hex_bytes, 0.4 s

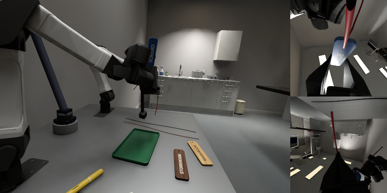R 64 113 604, 51 21 84, -85 28 45, 0. L 21 -40 680, 32 -37 -87, 94 4 33, 39. Camera 317, 1 21 98, 100 -6 0

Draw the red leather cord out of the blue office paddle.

81A8117F87F681180BFFF7FB7FE8028047FB8069D7
